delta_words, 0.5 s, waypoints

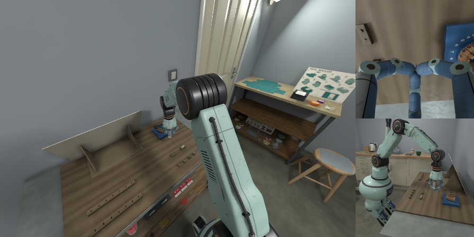R -51 568 551, 1 100 0, -5 0 100, 3, tips 0 -10 133, 9 7 133, -7 4 132. Base. Camera 650, 0 61 79, 100 0 0

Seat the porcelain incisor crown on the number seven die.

R left 35 down 1 away 54 tipaway 1 cw 4 close 3t500502498i498498499m500500500 B500500500
